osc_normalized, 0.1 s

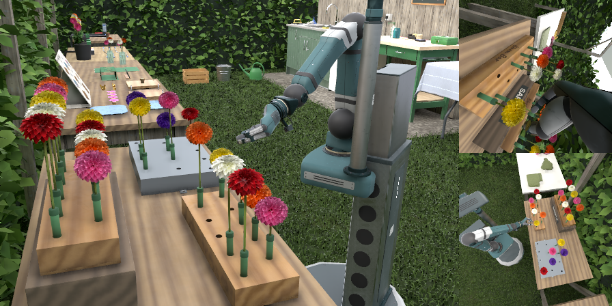R 200 482 175, 71 54 -45, -59 80 2, 10, tips 15 29 124, 15 65 125, 6 44 74. Base. Camera -477 1546 581, 53 -78 -34, -83 -56 1

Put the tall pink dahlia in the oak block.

[0.131, -0.059, 0.022, 0.011, -0.006, -0.069, 0.78, 0.000, 0.000, 0.000, 0.000, 0.000, 0.000, 0.000, 0.000, 0.000, 0.000, 0.000, 0.000]
